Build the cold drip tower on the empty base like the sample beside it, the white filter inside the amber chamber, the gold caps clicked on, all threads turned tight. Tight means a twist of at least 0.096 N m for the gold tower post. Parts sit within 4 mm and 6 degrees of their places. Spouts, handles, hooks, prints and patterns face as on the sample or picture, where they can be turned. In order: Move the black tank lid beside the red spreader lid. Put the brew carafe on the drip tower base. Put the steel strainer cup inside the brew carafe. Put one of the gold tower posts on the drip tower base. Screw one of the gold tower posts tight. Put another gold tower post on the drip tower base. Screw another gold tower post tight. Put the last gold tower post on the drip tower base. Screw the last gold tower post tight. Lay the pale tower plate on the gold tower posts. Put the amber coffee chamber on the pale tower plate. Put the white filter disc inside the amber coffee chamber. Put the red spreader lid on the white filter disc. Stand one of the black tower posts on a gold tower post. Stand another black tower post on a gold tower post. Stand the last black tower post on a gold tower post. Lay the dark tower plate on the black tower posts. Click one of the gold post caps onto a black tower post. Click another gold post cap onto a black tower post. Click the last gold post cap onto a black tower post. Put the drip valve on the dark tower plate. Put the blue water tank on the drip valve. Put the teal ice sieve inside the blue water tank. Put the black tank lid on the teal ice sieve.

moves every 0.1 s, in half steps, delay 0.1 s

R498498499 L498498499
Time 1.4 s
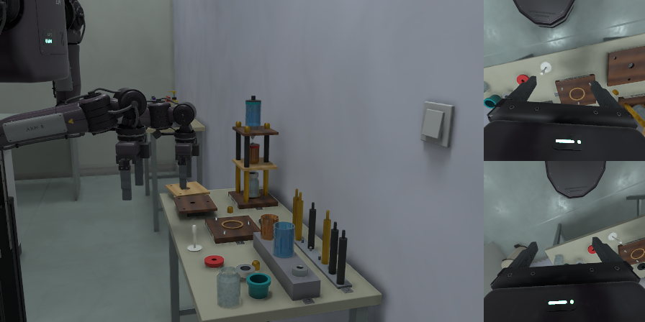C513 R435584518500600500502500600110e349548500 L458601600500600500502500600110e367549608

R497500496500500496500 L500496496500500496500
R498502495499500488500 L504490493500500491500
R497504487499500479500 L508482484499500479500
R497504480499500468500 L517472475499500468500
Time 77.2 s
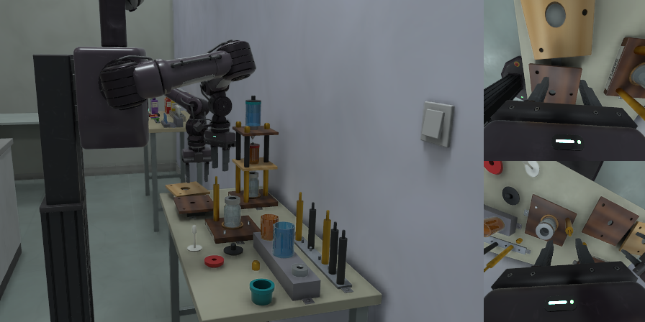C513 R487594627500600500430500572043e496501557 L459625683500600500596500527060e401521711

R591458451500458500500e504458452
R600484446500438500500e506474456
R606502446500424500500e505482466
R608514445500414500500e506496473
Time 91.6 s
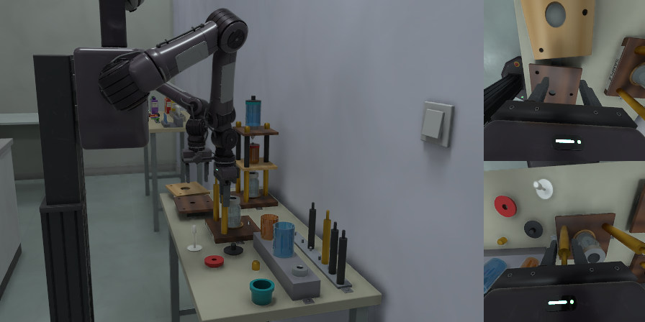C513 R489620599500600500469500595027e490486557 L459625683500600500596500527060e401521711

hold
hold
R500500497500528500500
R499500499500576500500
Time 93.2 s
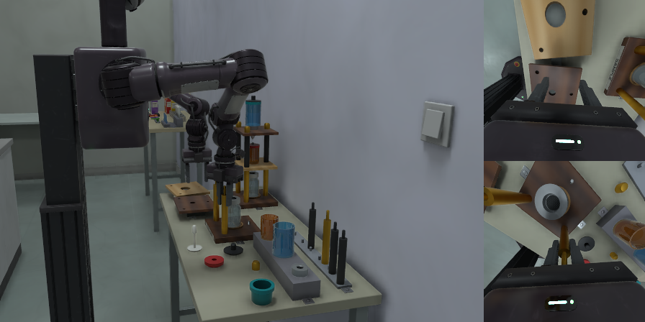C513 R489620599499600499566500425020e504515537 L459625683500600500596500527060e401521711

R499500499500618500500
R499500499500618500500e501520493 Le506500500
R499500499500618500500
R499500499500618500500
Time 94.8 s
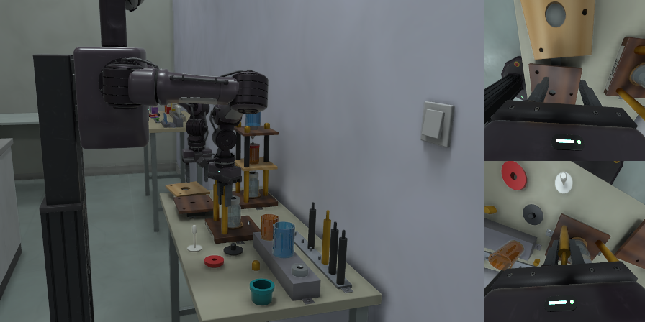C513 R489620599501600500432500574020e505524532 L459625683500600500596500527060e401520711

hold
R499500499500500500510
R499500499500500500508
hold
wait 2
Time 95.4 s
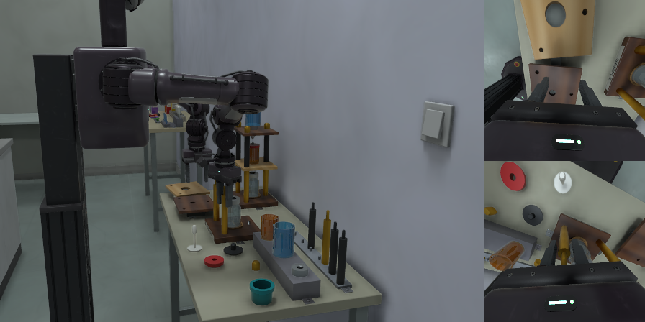C513 R489620599501600500432500574028e505524533 L459625683500600500596500527060e401520711

hold
R498498496500474500500
R500498497500426500500e500476511
R499498499500392500500
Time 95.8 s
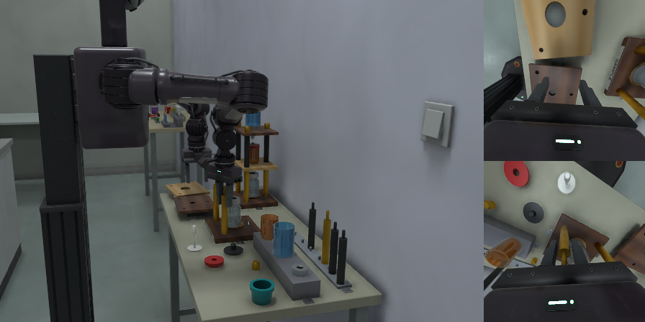C513 R489620599500600500416500554028e505522533 L459625683500600500596500527060e401521711

R499498499500382500500
R500498497500382500500e498470514
R498498496500382500500
R497498497500382500500e496464516
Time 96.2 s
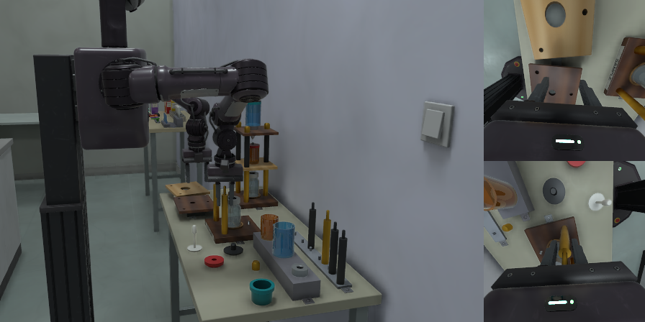C513 R489620599500600500405500468028e504515536 L459625683500600500596500527060e401521711

R499500499500382500500
R499498499500382500500e492464523
R500498497500382500500
R498498496500382500500
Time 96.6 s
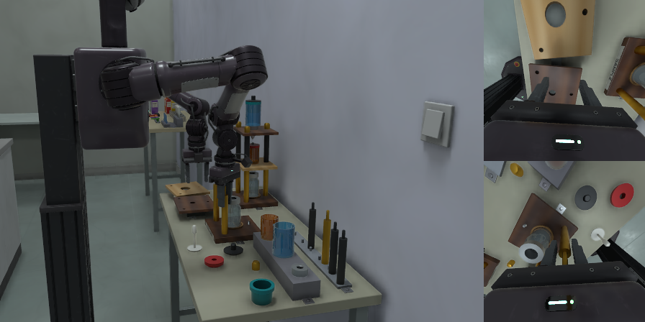C513 R489620599500600499477499403028e503507540 L459625683500600500596500527060e401521711

R498500496500382500500e488466524
R499500499501382501500
R499498499501382501500e482464530
R499498499500382500500
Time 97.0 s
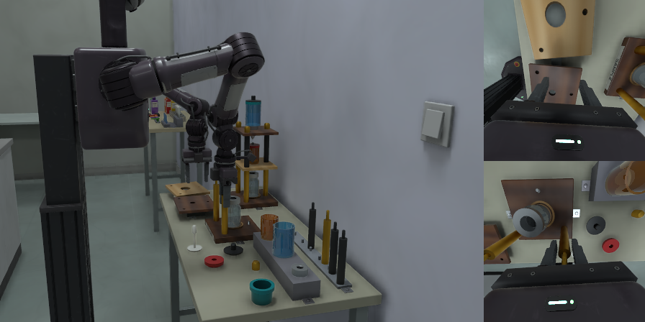C513 R489620599499600499553500415028e500499546 L459625683500600500596500527060e401521711

R499498499500382500500
R498498496500382500500
R498498496500382500500e489484514
R499498499501382501500e496498507
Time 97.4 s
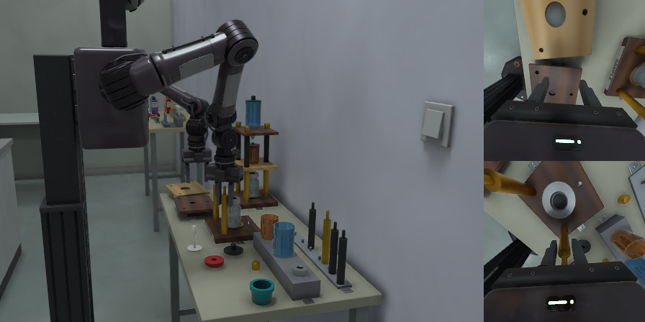C513 R489620599500600499600500500028e496493551 L459625683500600500596500527060e401521711

R499500499501382501500e496494507
R500500497501380499500e497496506
R499498499501380499500e499498501
R499498499500382500500e497498503
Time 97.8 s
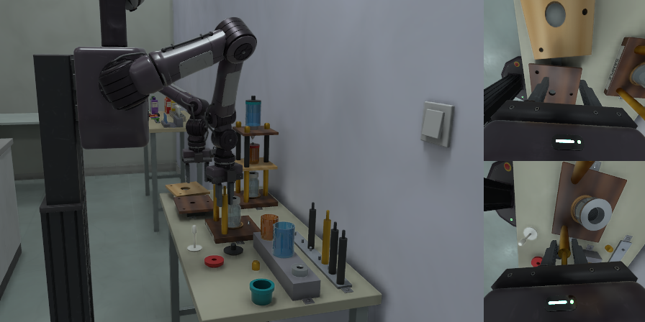C513 R489620599501600500570499571028e495492551 L459625683500600500596500527060e401521711

R500498497500382500500
R499500499500382500500
R499500499500382500500
R497498497500408500486
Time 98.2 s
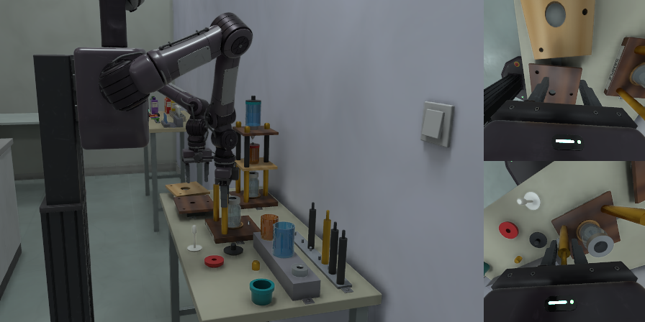C513 R489620599501600500488500599028e491488556 L459625683500600500596500527060e401521711

R498498496500456500500
hold
hold
hold
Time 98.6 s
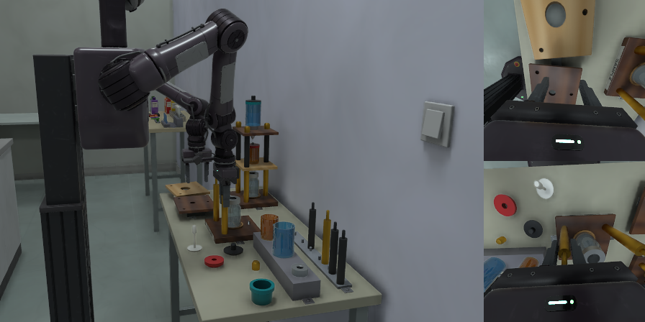C513 R489620599500600500469500595020e490487558 L459625683500600500596500527060e401521711

hold
R499498499500528500500
R499500499500576500500
R499500499500606500500e543548455
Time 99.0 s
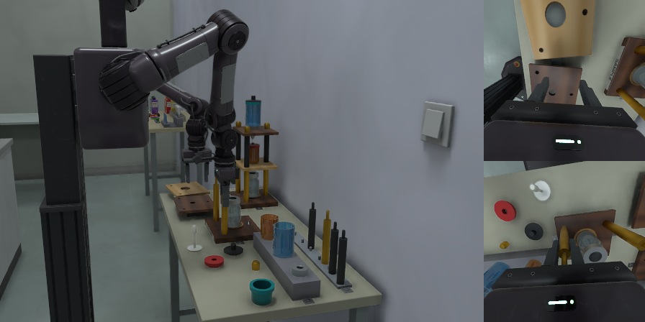C513 R489620599501600500496500600020e492488555 L459625683500600500596500527060e401521711

R499498499500616500500e551568441
R500498497500618500500
R499498499501618501500
R499498499500618500500
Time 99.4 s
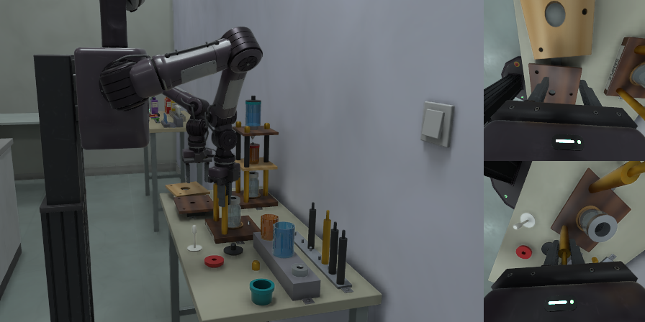C513 R489620599501600499575500566020e500500545 L459625683500600500596500527060e401521711

R499498499500618500500
R499498499501620499500
R499498499501618499500
R499498499501618499500e508530483
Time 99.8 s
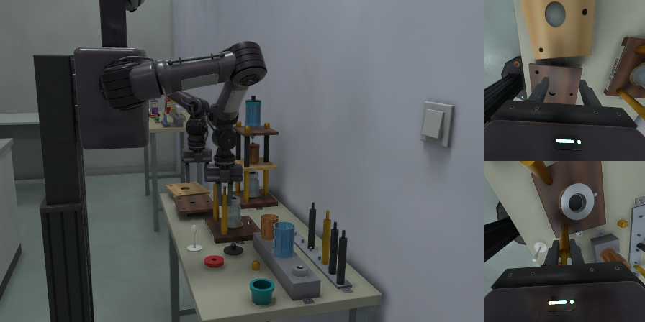C513 R489620599500600499598500482020e503509540 L459625683500600500596500527060e401521711

R499498499501618499500
R499498499500618500500
R499498499500618500500
R499498499500618500500e503528489
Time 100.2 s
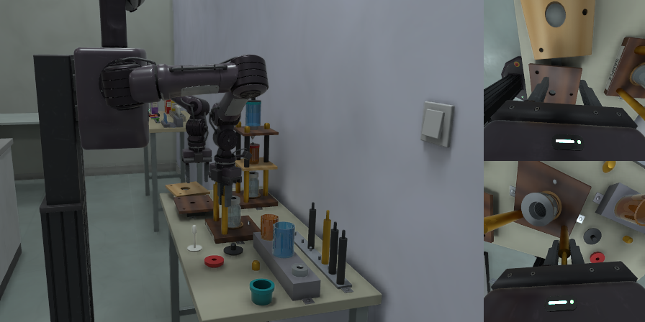C513 R489620599499600499548500412020e504517536 L459625683500600500596500527060e400521711

R499498499500618500500e500518494
R499498499499618499500
R499498499500618500500
R499498499500618500500e500530492
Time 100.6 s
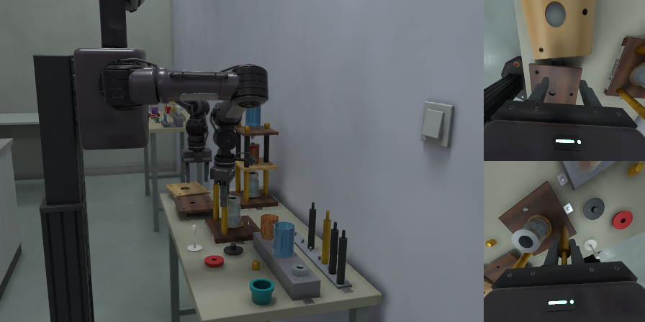C513 R489620599499600500451500413020e505522533 L459625683500600500596500527060e400521711

R499498499500618500500e500508497
R499498499500620500500e500498503
R499498499500620500500e500504500
R499498499500618500500e500508497
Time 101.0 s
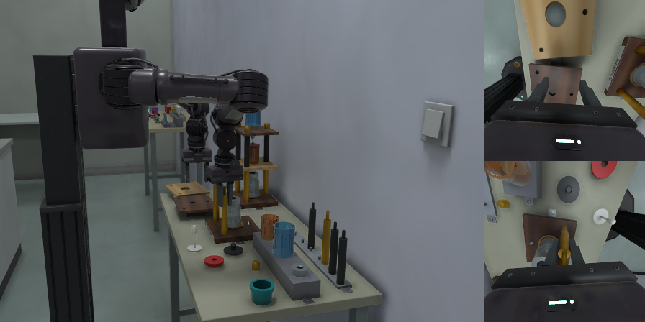C513 R489620599500600501403500474020e505524532 L459625683500600500596500527060e401521711

R499498499500618500500e500498503
R499498499500618500500
R499498499500618500500e500504500
R499498499500592500500e500492506
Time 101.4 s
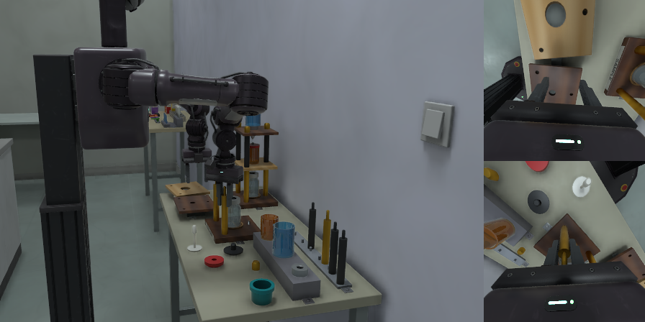C513 R489620599500600501419500559020e505525532 L459625683500600500596500527060e401521711

R499498499500544500500
hold
hold
R499498499500500500510
R499498499500500500508
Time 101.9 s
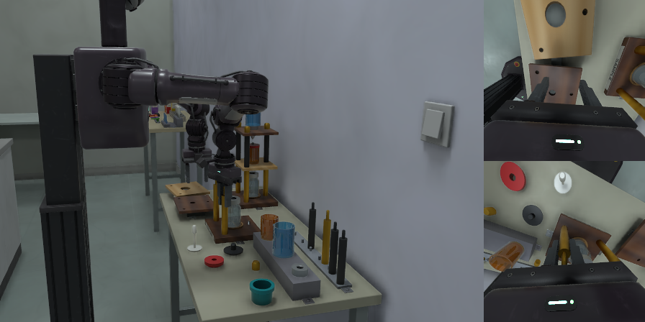C513 R489620599501600501432500574020e505524532 L459625683500600500596500527060e401521711

hold
hold
R500498497500492500500
R498500496500450500500
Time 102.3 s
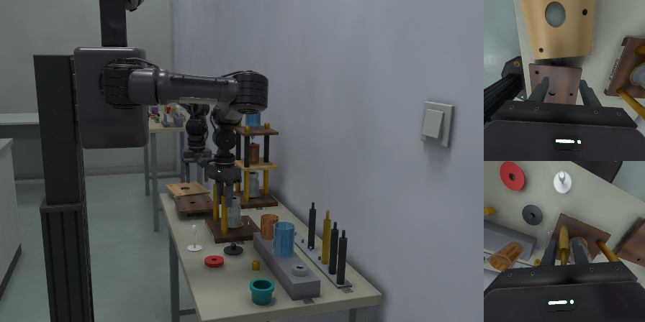C513 R489620599501600501431500572028e505524533 L459625683500600500596500527060e401521711

R498500496500406500500e500474511
R497498497500386500500
R499498499500382500500
R499498499500382500500e496468518
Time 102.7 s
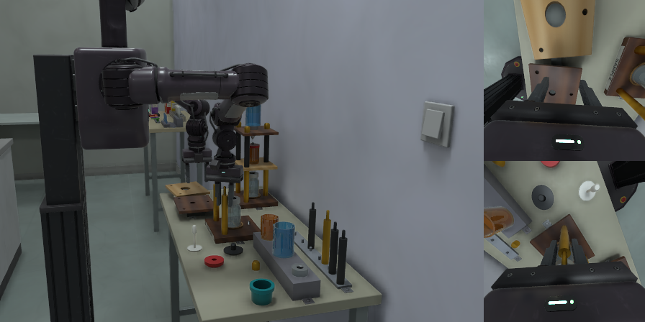C513 R489620599500600501400500501028e505518535 L459625683500600500596500527060e401521711

R500498497500382500500
R498498496500380500500e493462521
R497498497500380500500
R499500499500382500500
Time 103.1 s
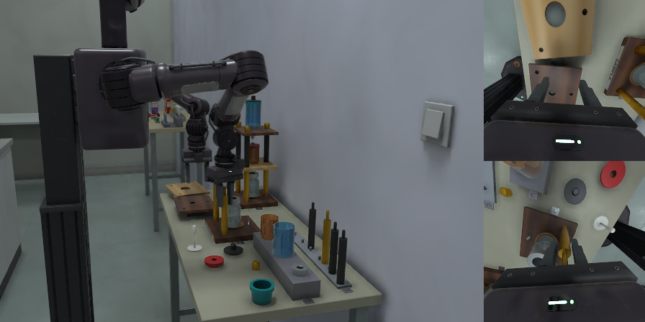C513 R489620599499600500446499416028e503510539 L459625683500600500596500527060e400521711

R499500499500382500500e492466520
R500498497500382500500
R498498496500382500500
R499498499501382501500e485464524
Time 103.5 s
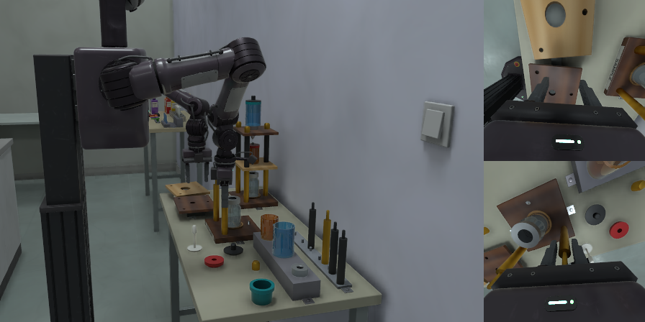C513 R489620599500600499522499402028e501503543 L459625683500600500596500527060e401521711

R499498499501382501500
R500498497500382500500
R498500496500382500500
R497500497500382500500e488482519
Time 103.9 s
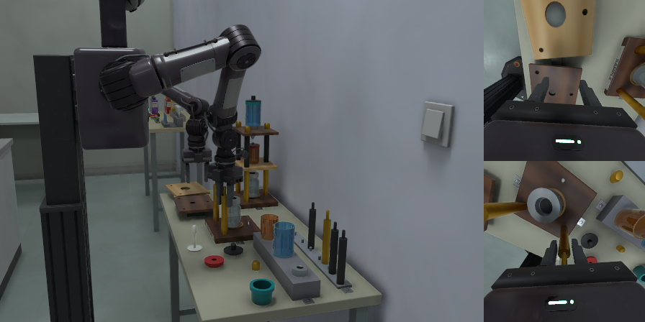C513 R489620599500600499590500457028e497495549 L459625683500600500596500527060e401521711

R499498499501382501500
R500498497501382501500e493490510
R500498497501382499500e500502503
R499500499501382499500e499498504
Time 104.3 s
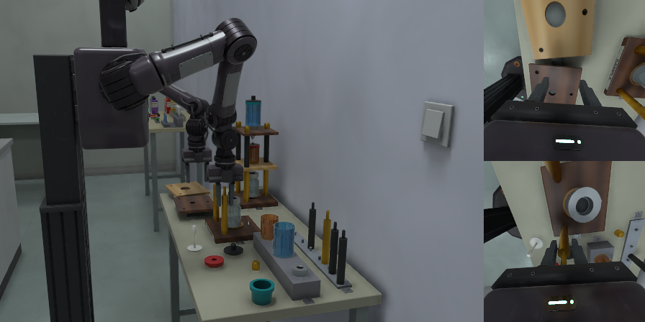C513 R489620599501600499590500543028e496493551 L459625683500600500596500527060e401521711

R499500499500382500500e497498506
R499498499500382500500
R499498499500382500500
R499498499500382500500
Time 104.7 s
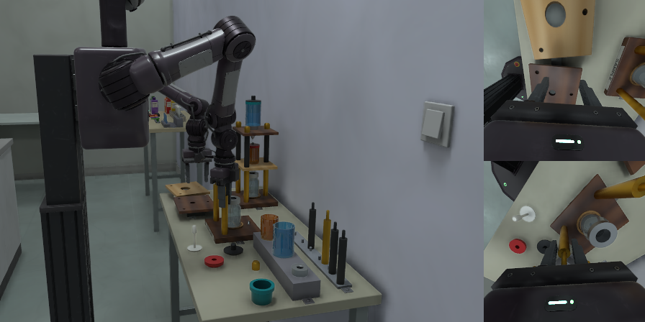C513 R489620599501600500522500597028e493490554 L459625683500600500596500527060e401521711

R497498497500390500486
R498498496500430500500
hold
R500500497
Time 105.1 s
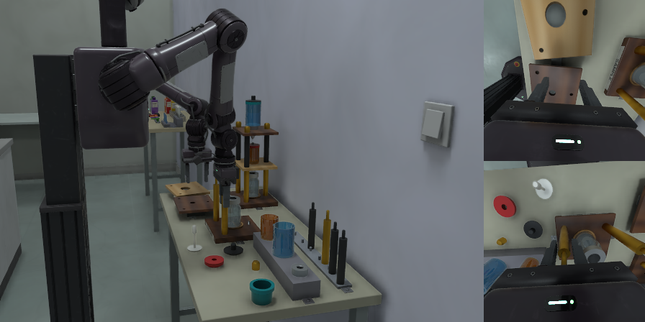C513 R489620599501600500470500595020e489486558 L459625683500600500596500527060e401521711

R499500499500500500500
hold
R499500499500508500500
R499500499500550500500
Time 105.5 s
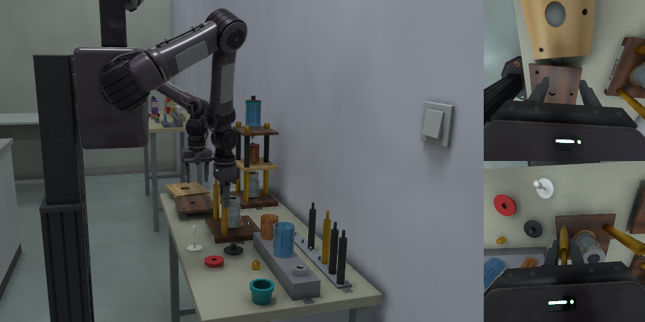C513 R489620599501600500472500596020e489486558 L459625683500600500596500526060e401521711

R499500499500596500500e540540458
R499500499501614501500e554564438
R499500499501618501500e544566445
R499500499501620501500
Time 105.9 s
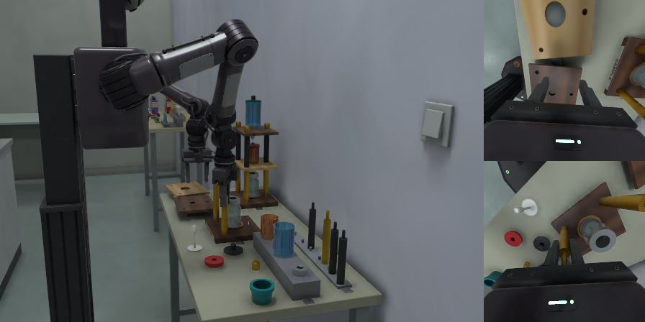C513 R489620599501600499548500587020e498497548 L459625683500600500596500527060e401521711

R499500499500618500500
R499500499500618500500
R499500499501618499500
R499498499501618499500
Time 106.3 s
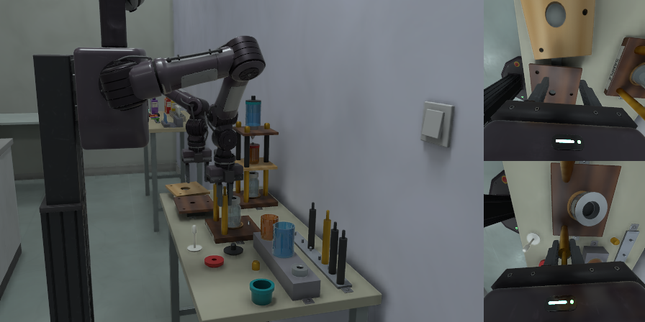C513 R489620599500600499599500516020e502506542 L459625683500600500596500527060e401521711

R499498499501620499500
R500498500501618499500e508532483
R500498500501618499500
R500498500501618499500
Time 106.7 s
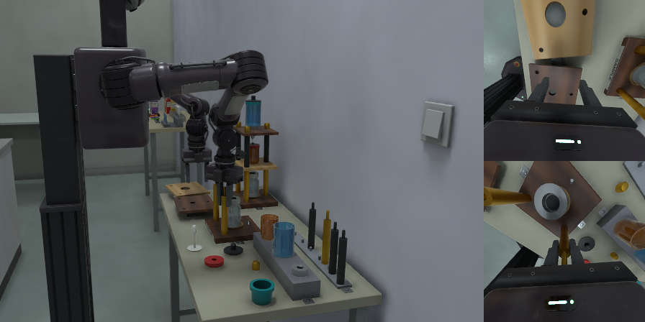C513 R489620599499600499574500433020e504514537 L459625683500600500596500527060e401520711

R500498500500618500500e503530489
R500498500500618500500e501518493
R499498499500618500500
R499498499499620499500e501526493
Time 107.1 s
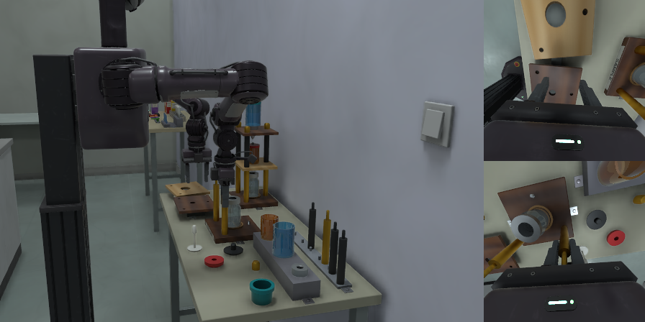C513 R489620599499600500482500402020e505520534 L459625683500600500596500527060e401521711

R500498497500618500500
R500498497500618500500e500524492
R499498499499620499500e500502503
R499498499500620500500
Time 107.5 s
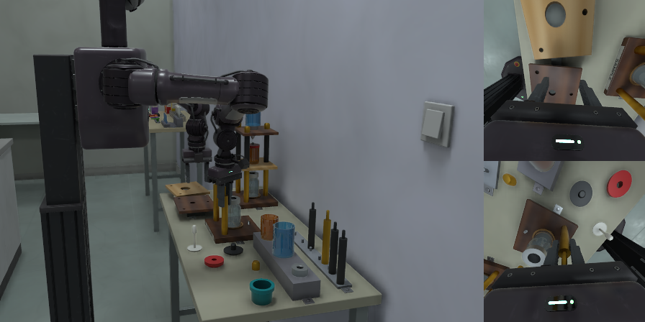C513 R489620599500600500418500443021e505524533 L459625683500600500596500527060e401521711

R500498497500620500500e500508497
R500498497500622500500e500494503
R500498500500620500500e500494506
R498498496499620501500e500500503
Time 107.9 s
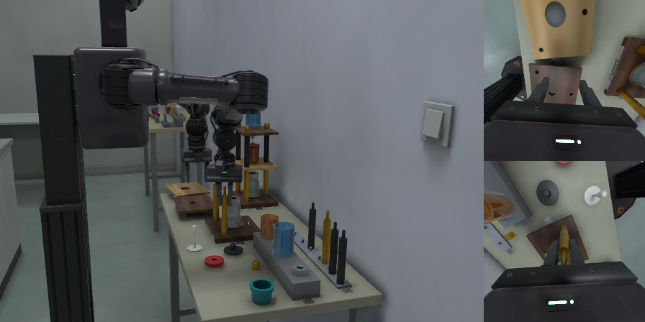C513 R489620599500600500404500528021e505524533 L459625683500600500596500527060e401521711

R500498497500614500500e500502500
R499498499500572500500
hold
hold
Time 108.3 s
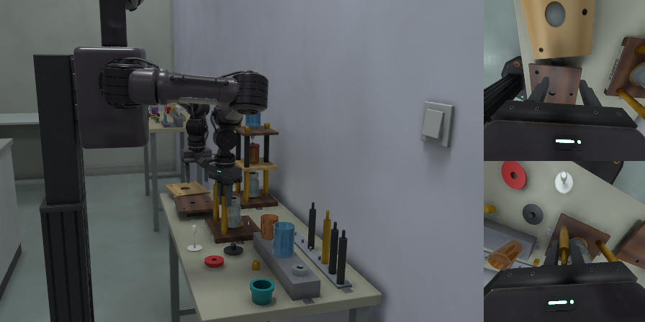C513 R489620599500600500432500573021e505525533 L459625683500600500596500527060e401520711

hold
R497498497500502500511
hold
hold
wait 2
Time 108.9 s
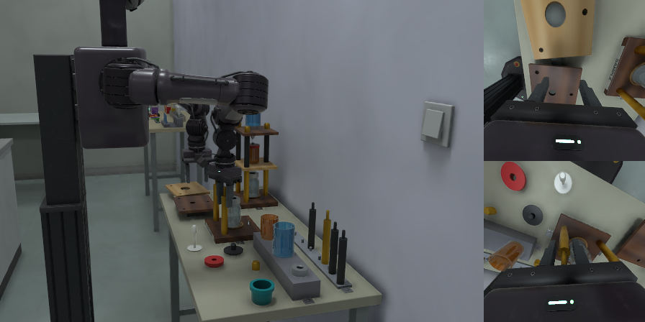C513 R489620599500600500432500573031e505525533 L459625683500600500596500527060e401520711

R500494497
R500486497
R499470499e501476499
R500450497501500499512e501458496
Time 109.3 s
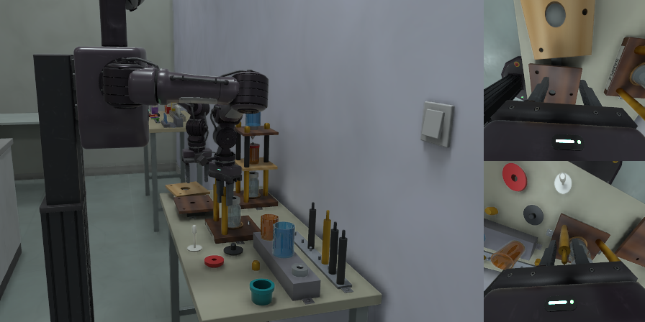C513 R489617599500600500432500574031e505522532 L459625683500600500596500527060e401521711

R503426494e498434493
R508410491e493408490
R524406484e487404479
R540410472499496501500e481412465
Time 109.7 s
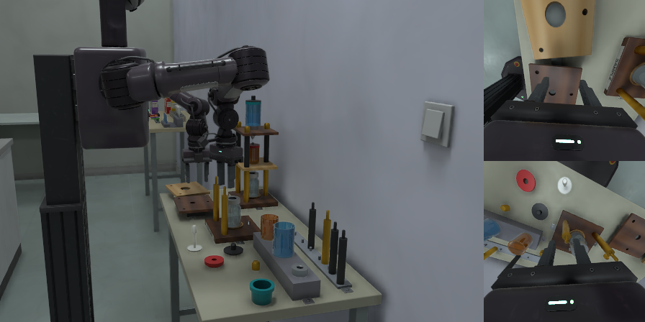C513 R492599598501600501432500574043e503504529 L459625683500600500596500527060e401521711

R561430459499488501500e479428455
R581452447500478500500e482454447
R593476440500468500500e487478449
R599494437500458500500e490492461
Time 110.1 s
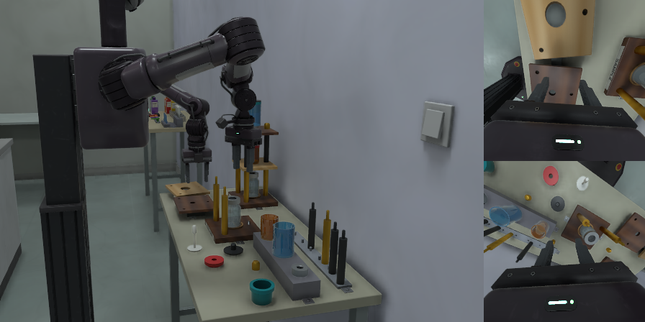C513 R509588587500600501422500562043e499493517 L459625683500600500596500527060e401521711

R599508437500452500500
R599516437500450500500
R599522437499450499500
R597526435499450499500
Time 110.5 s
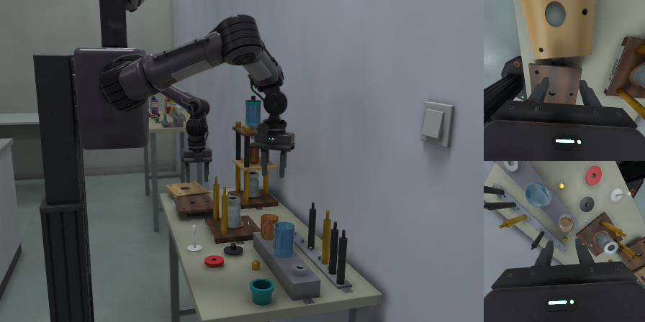C513 R531591574499600501404499530043e498494512 L459625683500600500596500527060e400521711

R596526437500448500500e511528503
R596528437500448500500e514536508
R589530441500452497500e516538518
R578530450500458497500e516542524
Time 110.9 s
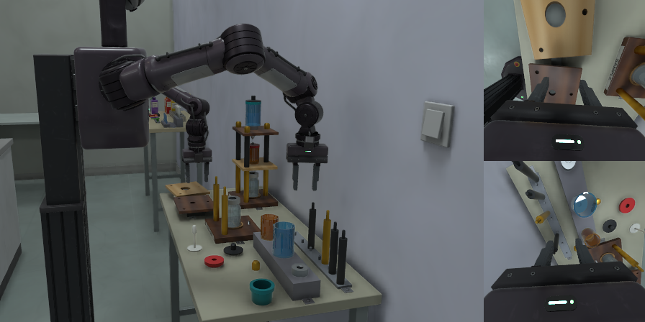C513 R552597560499600500400499492043e501500513 L459625683500600500596500527060e400521711

R558528462499468499500e513538527
R540524472499478499500e511532524
R522516485501488499500e507526515
R508510491501494499500e504518507
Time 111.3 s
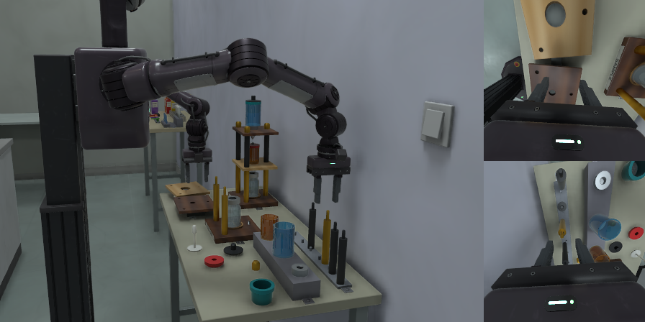C513 R563603554499600500403499475043e503507516 L459625683500600500596500527060e400521711

Re503512508
R499500499
hold
hold
hold
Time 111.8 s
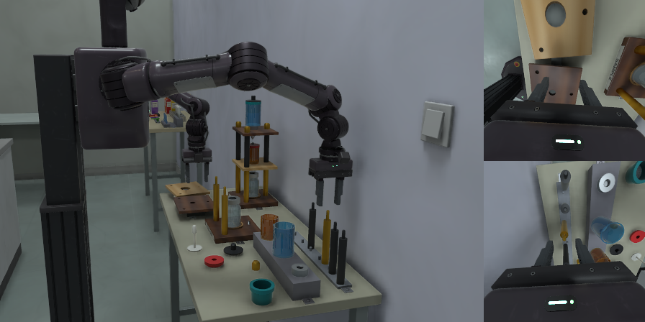C513 R563603554500600500404500474043e503508516 L459625683500600500596500527060e400521711

hold
R497506497
R497518497
R497534497
R499548499
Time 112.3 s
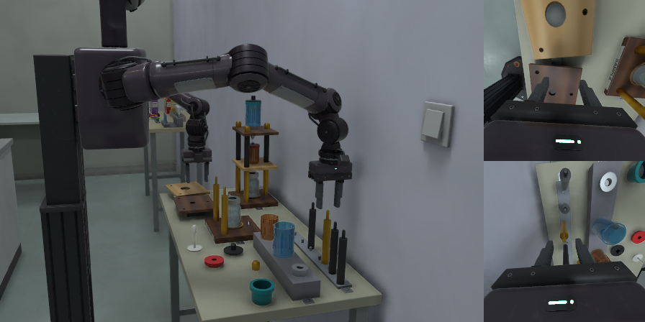C513 R563609554500600500404500474043e503510517 L459625683500600500596500527060e400521711

R499558499e507550513
R499558499
R497550497
R497536497500500497471
